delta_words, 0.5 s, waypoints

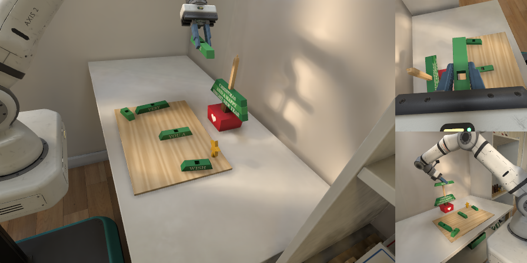R 38 217 737, 21 71 -67, -95 0 -31, 25. Base. Camera 529, 6 61 79, 100 -9 0

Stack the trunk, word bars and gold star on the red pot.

R right 47 up 15 away 18 ccw 6 close 24 B500500500
